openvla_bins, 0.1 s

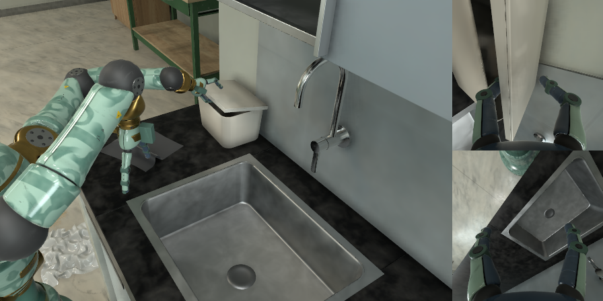R -158 35 698, 0 80 60, 22 -58 78, 83, tips 0 -50 96, 0 49 97. L -26 -178 1210, 73 12 67, 42 -85 -30, 27, tips 0 19 96, 0 -19 97. Camera 912, 0 -80 -60

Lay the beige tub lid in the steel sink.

128 128 128 128 128 128 255 128 128 128 128 128 128 128 128 128 128 128 128 59 128 127 128 128 129 128
